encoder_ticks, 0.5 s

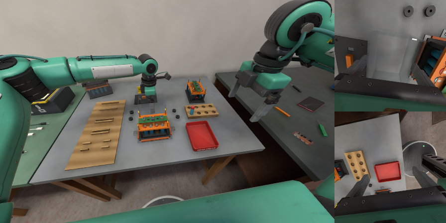R joints 123 68 -89 130 -59 106 -23, 372 -297 215, -1 0 -100, -100 0 1, 110. L joints 104 16 -102 87 103 -83 -21, 604 3 60, 0 0 -100, -100 0 0, 110. Torso joints 523. Base. Head -8 45. Camera 135 -13 456, 70 -10 -71, -14 -99 0
3445,2818,1041,3526,1374,3253,1782,110,3226,2227,892,3038,3223,1102,1811,110,523,0,0,2048,1954,2556

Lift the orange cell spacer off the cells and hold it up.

3445,2818,1041,3526,1374,3253,1783,110,3237,2228,902,3035,3231,1089,1810,110,523,0,0,2048,1956,2556
